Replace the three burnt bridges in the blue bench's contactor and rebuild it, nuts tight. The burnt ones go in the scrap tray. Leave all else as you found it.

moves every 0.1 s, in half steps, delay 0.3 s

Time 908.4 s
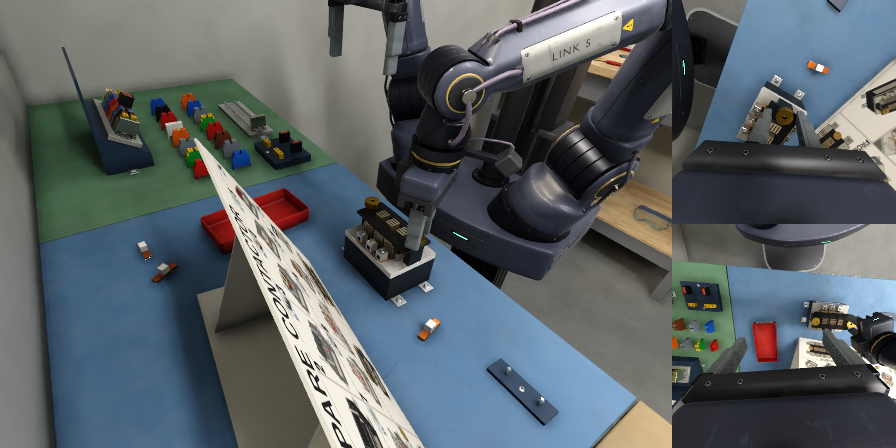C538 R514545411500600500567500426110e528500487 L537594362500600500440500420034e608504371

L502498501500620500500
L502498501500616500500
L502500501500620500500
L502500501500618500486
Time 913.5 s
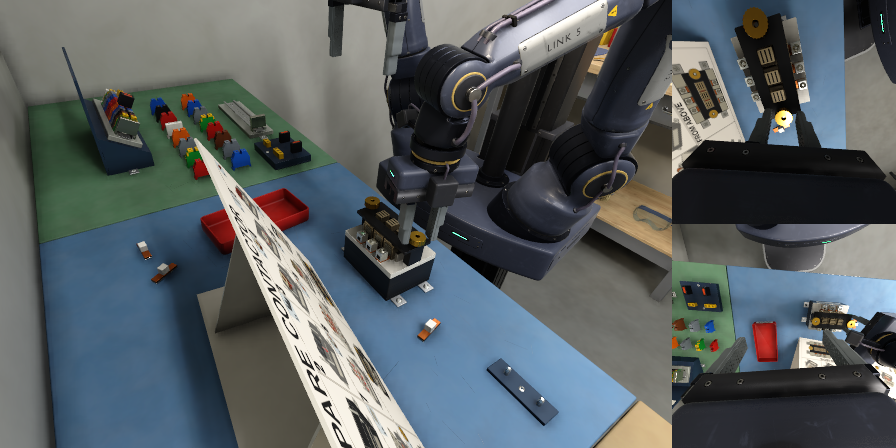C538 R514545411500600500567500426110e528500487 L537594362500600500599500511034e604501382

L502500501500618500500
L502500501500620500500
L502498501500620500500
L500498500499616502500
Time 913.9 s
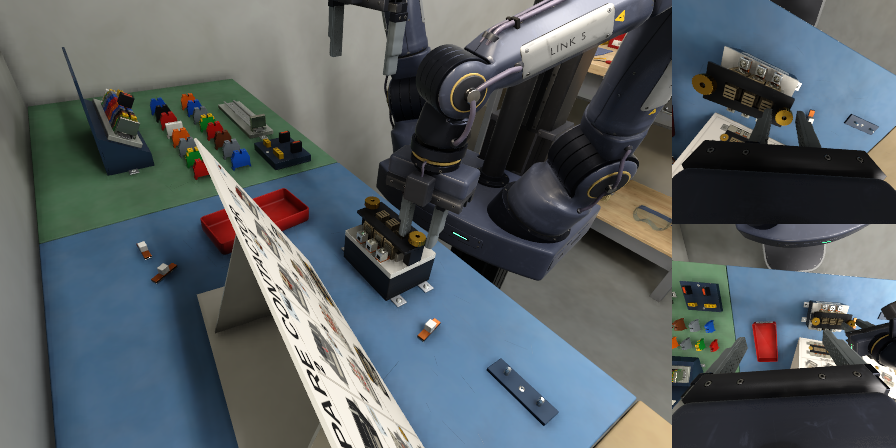C538 R514545411500600500567500426110e528500487 L537594362500600500572500430034e606502377

L502498501499618502500
L502500501500618500500
L502500501500620500500
L502500501500618500500
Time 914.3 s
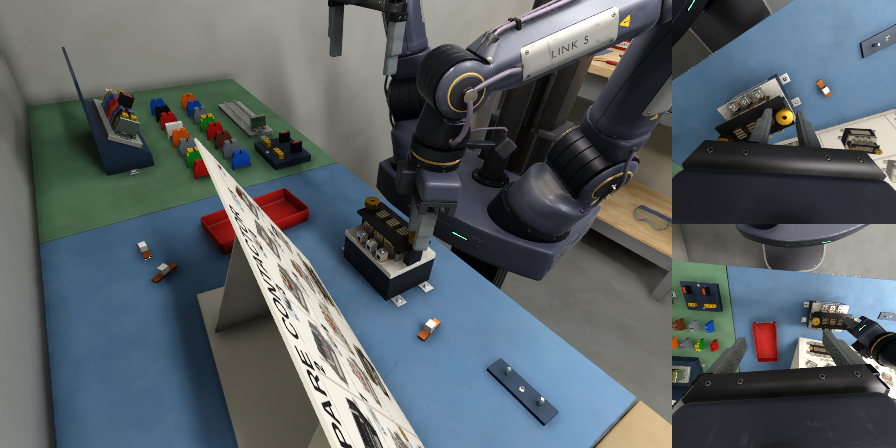C538 R514545411500600500567500426110e528500487 L536594362500600500490500401034e607503373

L502498501500616500500
L502498501500618500500
L502500501500618500500
L502500501500618500500
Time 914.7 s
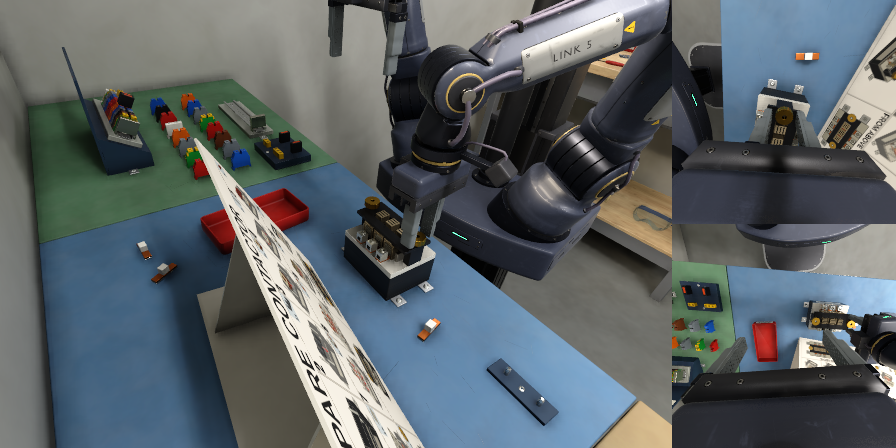C538 R514545411500600500567500426110e528500487 L537594362500600500416500445034e609505369

L502498501499620502500
L502498501499614502486
L502498501500602500500
L502500501500580500500
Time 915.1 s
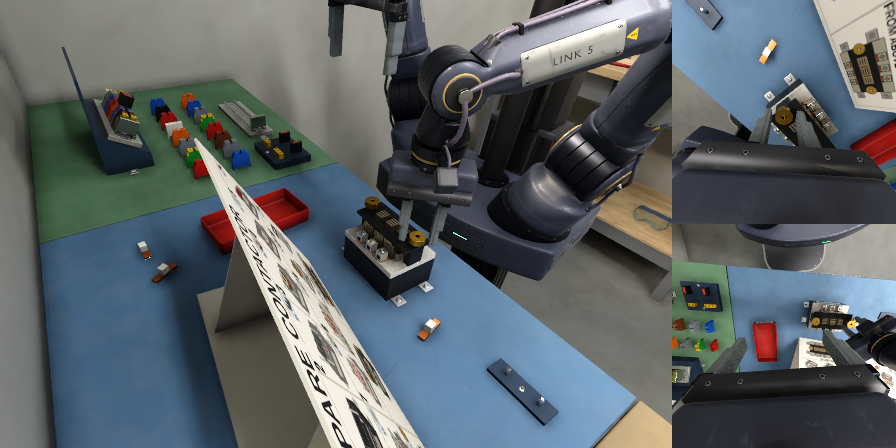C538 R514545411500600500567500426110e528500487 L537594362500600500405500532034e609507365

L502500501500546500500
L500500503500516500500
hold
hold
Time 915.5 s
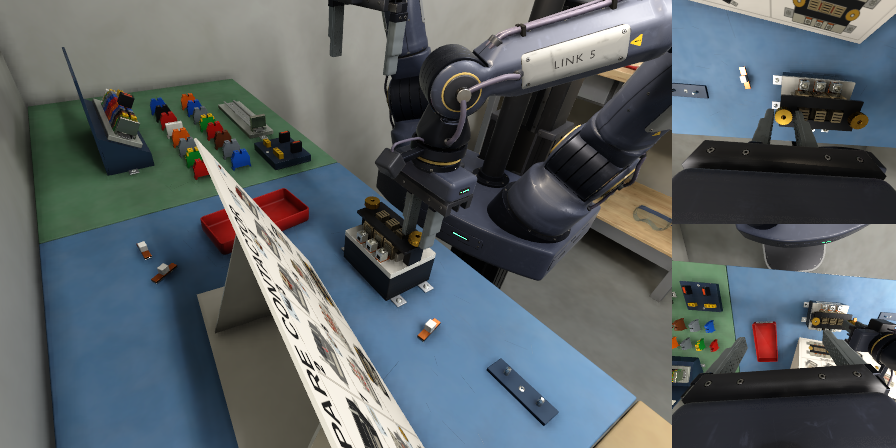C538 R514545411500600500567500426110e528500487 L537594362500600500452500588025e610508362

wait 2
L500500503500466500500
L500500503500432500500
L500500503500406500500
L500500503500390500500
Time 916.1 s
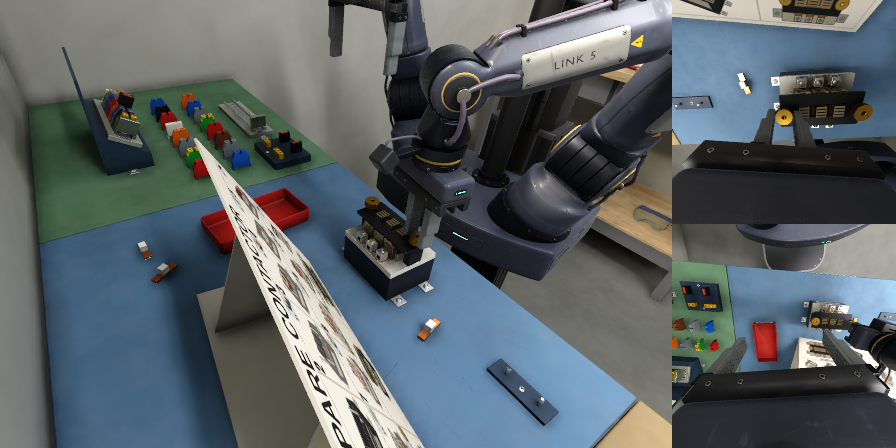C538 R514545411500600500567500426110e528500487 L537594362500600500458500591025e610509361

L500500503500380500500
L500500503500382500500
L500500503500380500500
L502500504500382500500
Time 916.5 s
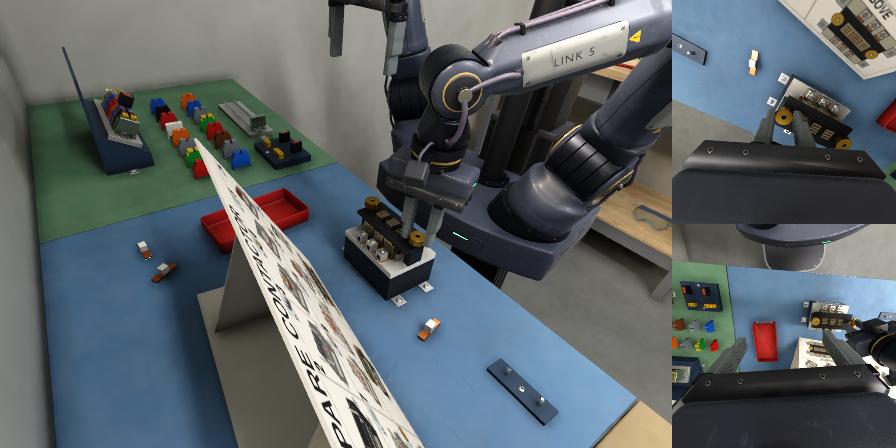C538 R514545411500600500567500426110e528500487 L537594362500600500411500547025e610507364

L502500504500382500500
L502500504500382500500
L502500504500378500500
L502500504500380500500
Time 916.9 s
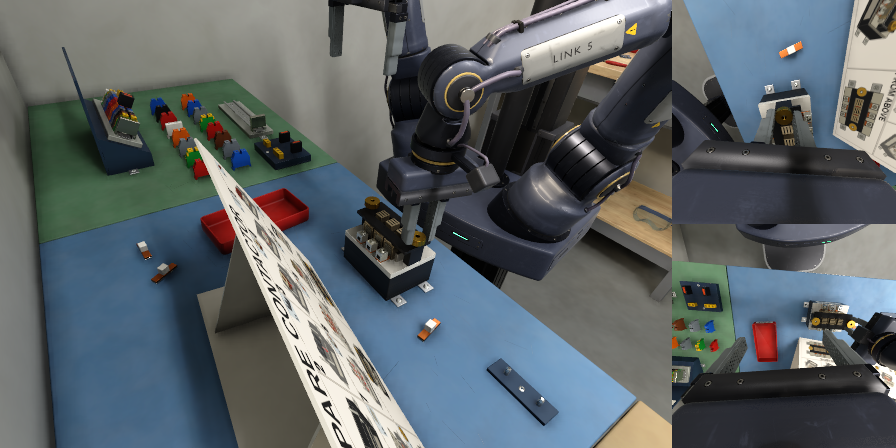C538 R514545411500600500567500426110e528500487 L537594362500600500408500460025e609505368

L502498504500380500500
L502498504500382500500
L502498504500380500500
L502498504500380500500
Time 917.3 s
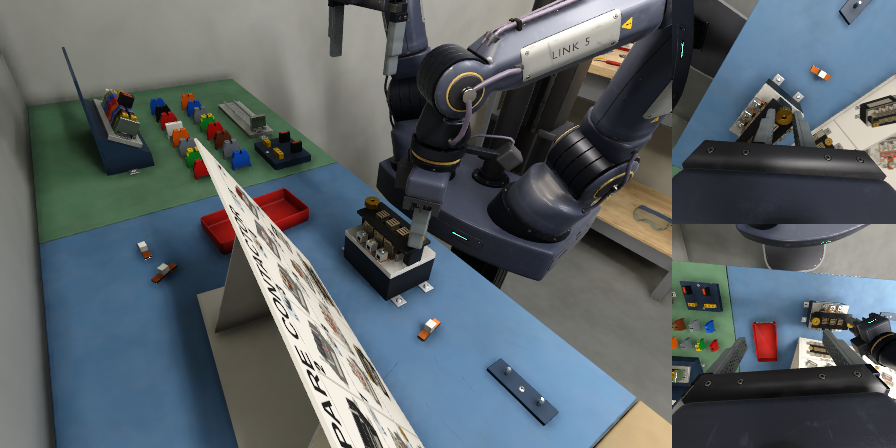C538 R514545411500600500567500426110e528500487 L536594362500600500474500403025e608503372

L502498504500380500500
L502498504500378500500
L502498504500382500500
L502498504500382500500
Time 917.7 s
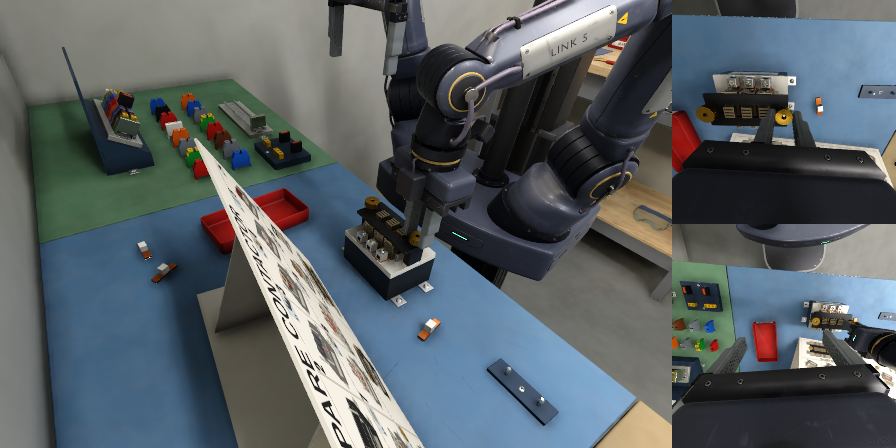C538 R514545411500600500567500426110e528500487 L537594362500600500558500418025e606502376

L502498504500382500500e488494526
L502498504500382500500
L502498504500382500500
L502498504502382501500
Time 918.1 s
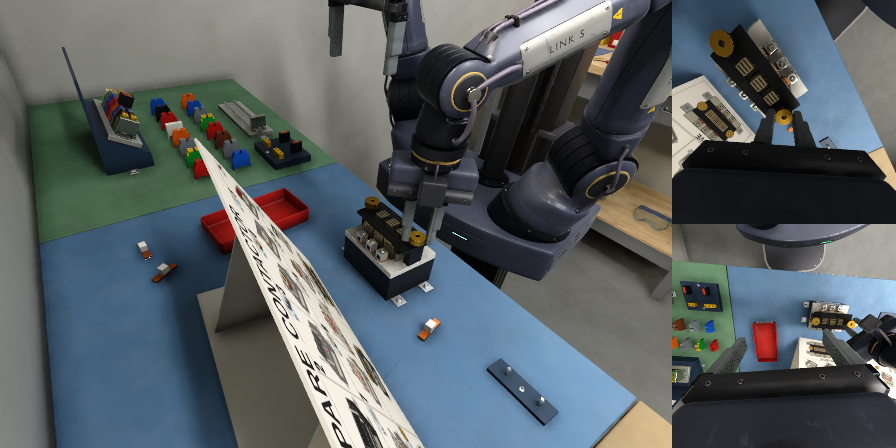C538 R514545411500600500567500426110e528500487 L537594362500600500600500495025e605501380

L502498504502398501500
L502498504500418500510
L502498504500454500509
L502498504500490500500
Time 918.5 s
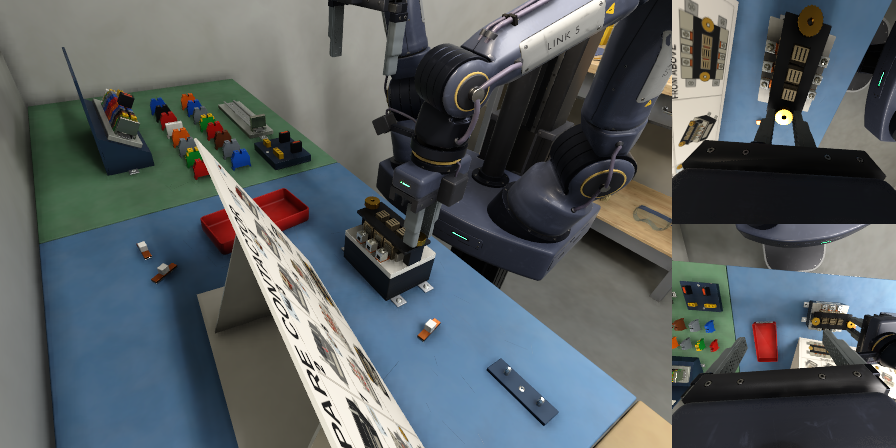C538 R514545411500600500567500426110e528500487 L537594362500600500567500574025e603500386

L502498504500530500500
L502498501500564500500
L501500498500592500500
L501500498500610500500
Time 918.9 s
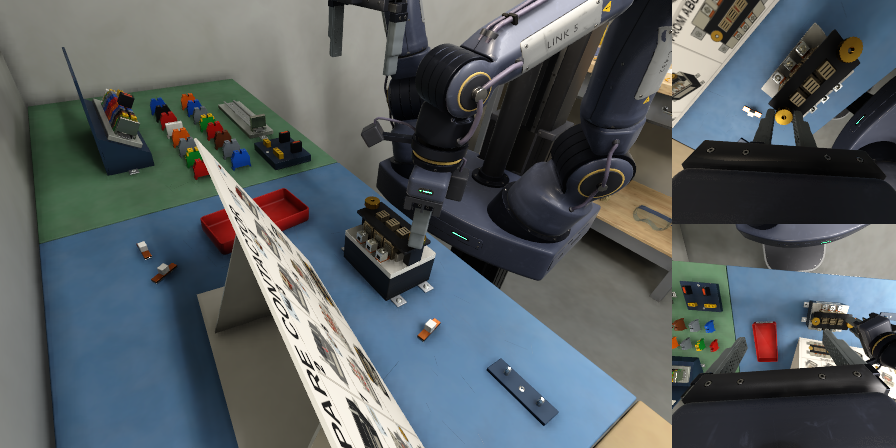C538 R514545411500600500567500426110e528500487 L537594362500600500536500593033e602499388

L502498501500618500500
L502498501500620500500
L502498501500618500500
L502500501500618500500
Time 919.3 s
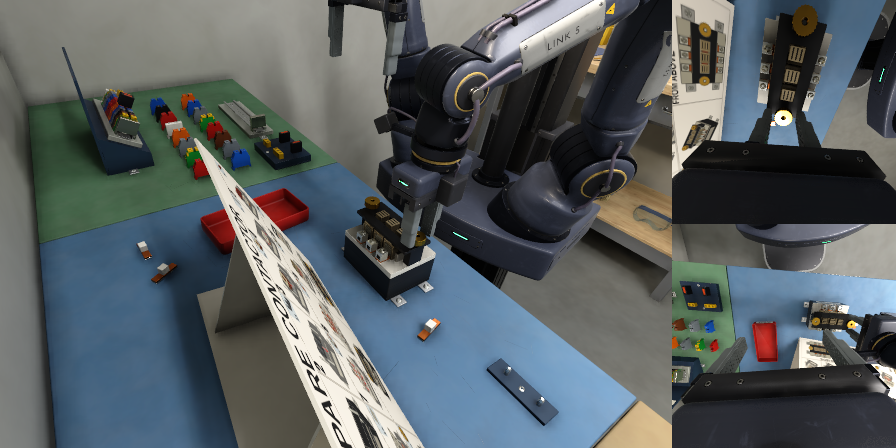C538 R514545411500600500567500426110e528500487 L537594362500600500584500554034e603500384

L502500501500618500500
L502498501500618500500
L502498501500618500500
L502498501500620500500
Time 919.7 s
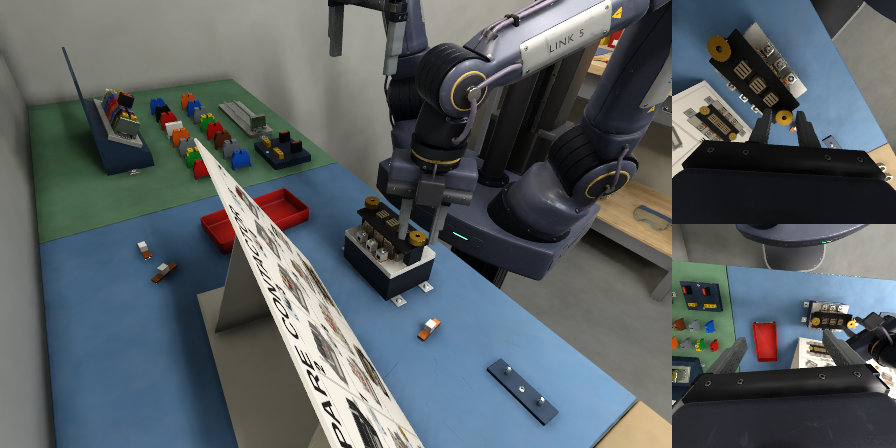C538 R514545411500600500567500426110e528500487 L536594362500600500595500468034e605501379

L502500501500620500500
L502500501500618500500
L502498501500616500500
L502498501500618500500
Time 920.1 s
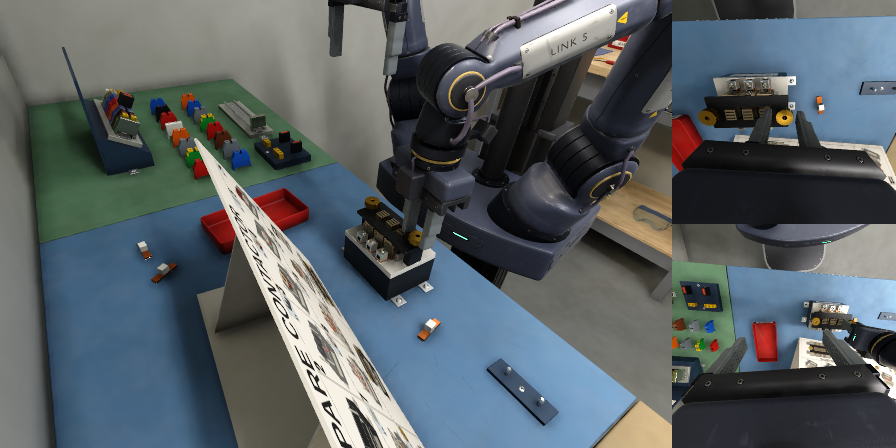C538 R514545411500600500567500426110e528500487 L537594362500600500534500406034e607502375

L502498501500620500500
L502500501500618500500
L502500501500620500500
L502500501500620500500
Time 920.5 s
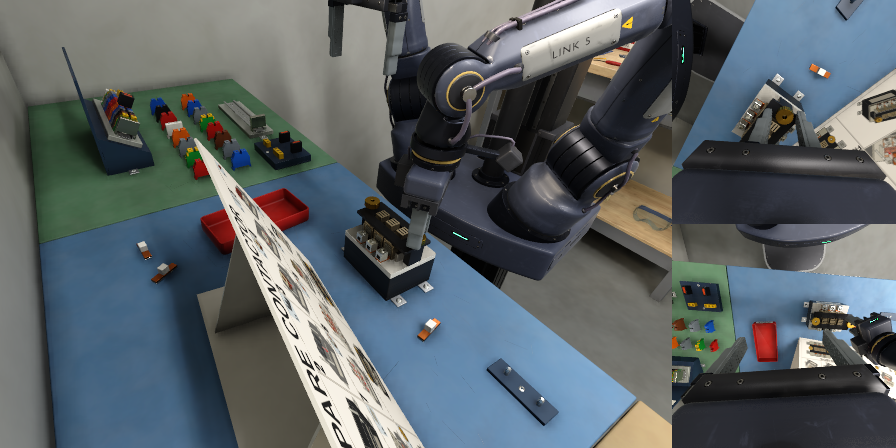C538 R514545411500600500567500426110e528500487 L536593362500600500448500414034e608504371

L502498501500620500500
L502498501500618500500
L502500501500618500500
L502500501500614500486
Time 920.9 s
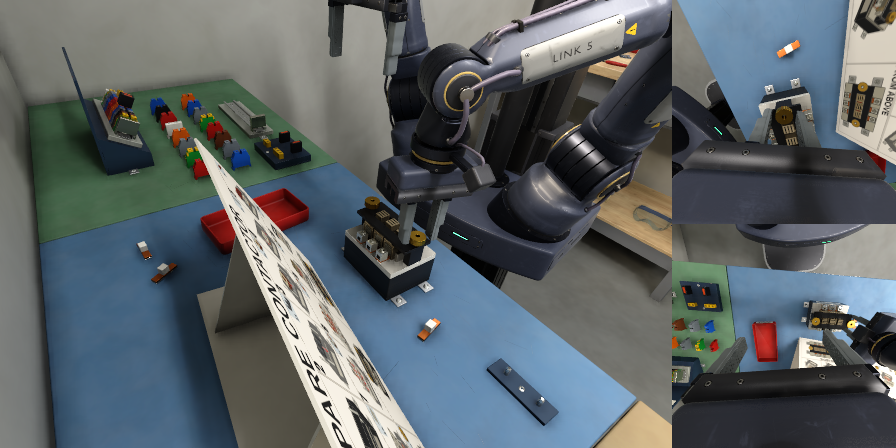C538 R514545411500600500567500426110e528500487 L537594362500600500401500487034e609506367

L502498501500604500500
L502498501500582500500
L502500501500546500500
L502500501502516501500
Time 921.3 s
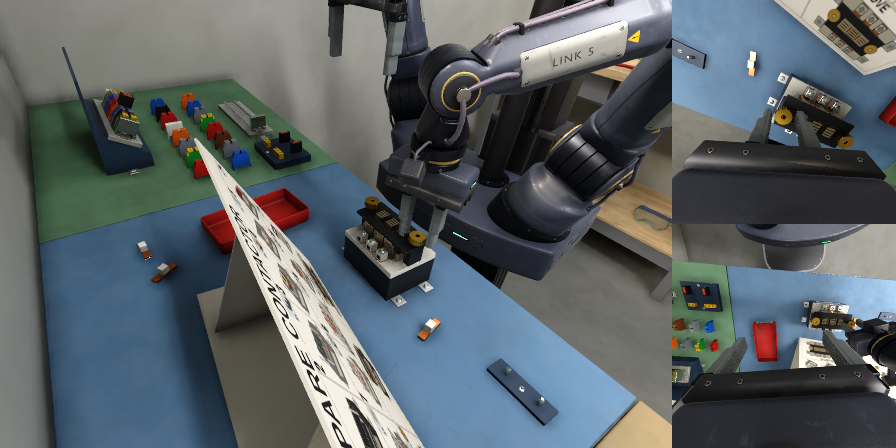C538 R514545411500600500567500426110e528500487 L537594362500600500427500568034e610508363

hold
hold
hold
hold
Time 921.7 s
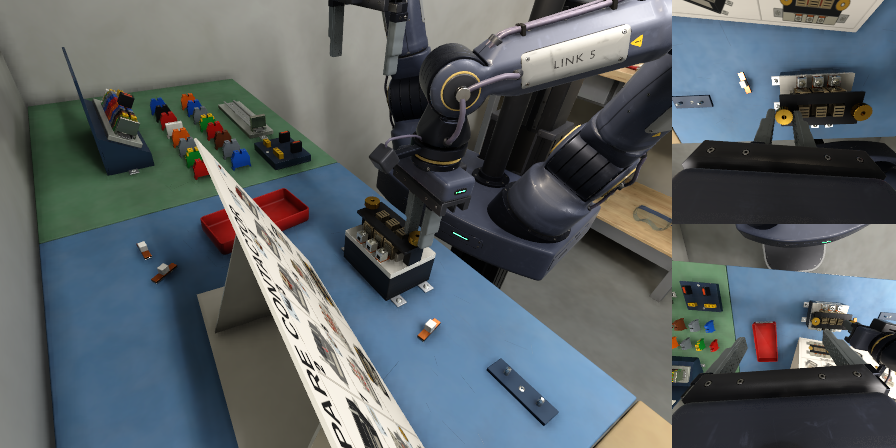C538 R514545411500600500567500426110e528500487 L537594362500600500458500591025e610509361

L500500503500466500500
L500500503500432500500
L500500503500404500500
L500500503500390500500
L500500503500382500500
